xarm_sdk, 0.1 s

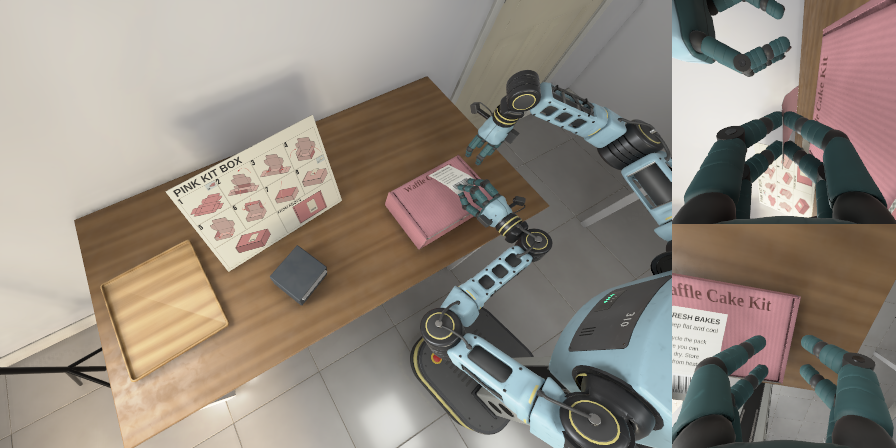R 563 -214 177, 0 0 -100, 0 -100 0, 36, tips 19 -26 131, 19 26 131, -19 26 131, -19 -26 131. L 515 -90 177, 97 -16 -16, -15 3 -99, 0, tips 19 5 130, 19 -6 131, -19 -6 130, -19 6 130. Base. Camera 424 482 898, 30 -28 -91, -66 -75 1
right.set_servo_cartesian([563.1, -213.6, 177.1, -179.9, -0.1, 0.0])
right.set_gripper_position(273)
right.move_thumb(18.6, -26.2, 131.1)
right.move_index(18.6, 25.9, 131.1)
right.move_middle(-18.6, 26.0, 131.1)
right.move_ring(-18.6, -26.1, 131.5)
left.set_servo_cartesian([514.6, -89.8, 176.6, -99.0, 0.1, -99.6])
left.set_gripper_position(0)
left.move_thumb(18.8, 5.4, 130.1)
left.move_index(18.6, -6.3, 130.5)
left.move_middle(-18.6, -6.2, 130.3)
left.move_ring(-18.6, 5.7, 129.9)
base.move(0.0, 0.0, 0.0)

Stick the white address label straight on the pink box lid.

right.set_servo_cartesian([569.0, -184.4, 156.3, -180.0, 0.0, 0.0])
right.move_thumb(18.6, -26.4, 131.4)
right.move_index(18.6, 25.7, 131.2)
right.move_middle(-18.6, 26.3, 131.2)
right.move_ring(-18.6, -26.5, 131.5)
left.set_servo_cartesian([513.4, -90.6, 144.6, -100.6, -0.3, -99.6])
left.move_thumb(18.8, -1.0, 127.1)
left.move_index(18.6, 6.3, 123.8)
left.move_middle(-18.6, 5.7, 124.4)
left.move_ring(-18.6, -4.1, 125.2)
